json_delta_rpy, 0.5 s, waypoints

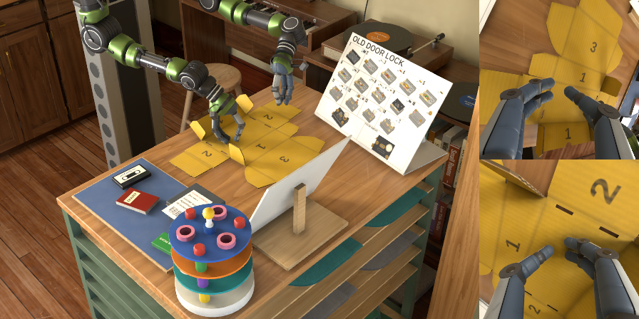R 556 -47 22, 25 1 -97, -83 -52 -22, 16, tips 0 -17 145, 12 16 146, -12 15 145. L 610 131 105, 26 -34 -90, 23 -89 40, 15, tips 0 16 144, 12 -15 146, -12 -16 146. Base. Camera 1784 -1126 1160, -59 54 -60, 69 72 -4

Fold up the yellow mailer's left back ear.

{"right": {"position": {"x": -5.4, "y": -1.4, "z": -13.9}, "rotation": {"roll": -0.5, "pitch": 0.4, "yaw": 0.0}, "grip": 0.25, "thumb": {"thumb_x": 0.0, "thumb_y": -0.1, "thumb_z": 0.0}, "index": {"index_x": 0.0, "index_y": 0.1, "index_z": 0.0}, "middle": {"middle_x": 0.0, "middle_y": 31.0, "middle_z": 6.0}}, "left": {"position": {"x": 37.1, "y": 43.3, "z": -73.5}, "rotation": {"roll": -2.0, "pitch": -2.5, "yaw": -0.5}, "thumb": {"thumb_x": 0.0, "thumb_y": 0.7, "thumb_z": 1.4}, "index": {"index_x": 0.0, "index_y": -0.7, "index_z": 1.1}, "middle": {"middle_x": 0.0, "middle_y": 0.2, "middle_z": 1.3}}}
